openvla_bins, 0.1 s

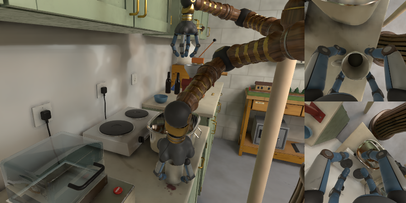R 188 -275 1096, -2 95 30, -39 26 -88, 60, tips 0 -40 179, 39 0 178, 0 39 178, -39 0 178. L 85 260 735, 3 79 62, 80 -39 46, 83, tips 0 52 178, 52 0 178, 0 -50 177, -51 0 178. Camera 516, 2 -95 -30

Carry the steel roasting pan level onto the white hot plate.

128 128 128 128 128 128 79 128 128 128 128 128 128 128 128 128 128 128 128 128 127 128 128 128 128 115 128 128 128 129 128 129 128 127 129 128 128 128
